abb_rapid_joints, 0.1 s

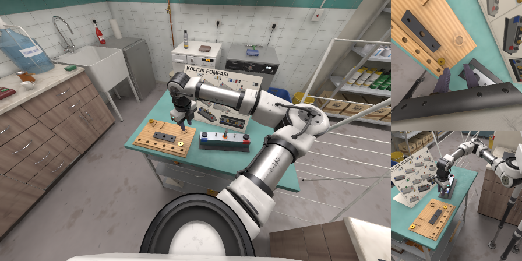R joints 52 100 -83 120 -85 91 20, 676 56 1006, 12 -4 -99, 74 -66 11, 33. Torso joints 665. Camera 248 2 1454, 66 1 -75, 2 -100 0
MoveAbsJ [52.0,99.6,-82.6,119.8,-85.2,90.9,20.1], vmax, fine, tool0;
g_MoveTo 32.7;
Set_torso [665.1];

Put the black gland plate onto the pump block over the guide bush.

MoveAbsJ [43.9,99.2,-86.3,119.2,-89.5,88.8,16.3], vmax, fine, tool0;
